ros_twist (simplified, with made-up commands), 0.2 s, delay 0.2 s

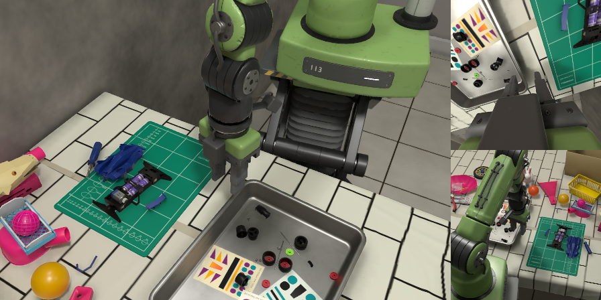R 374 -119 77, 0 0 -100, -42 -91 0, 36. Camera 863 32 630, -69 -22 -69, -32 95 1

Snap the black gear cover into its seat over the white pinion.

twist: {linear: {x: -0.009, y: 0.085, z: -0.091}, angular: {x: 0.01, y: 0.00, z: -0.07}}
gripper: {position: 0.036}
